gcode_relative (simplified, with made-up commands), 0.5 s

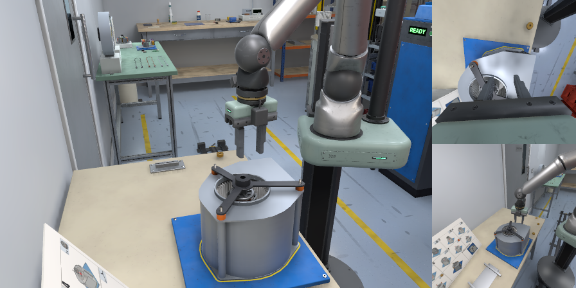R 392 -265 225, 1 -1 -100, -55 84 -1, 42. Base. Camera 1137 -239 586, -90 -13 -42, -13 99 -2

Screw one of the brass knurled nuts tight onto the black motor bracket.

G91 G1 X-110.9 Y16.5 Z-55.3 A0.2 B0.0 C15.2 S42.5
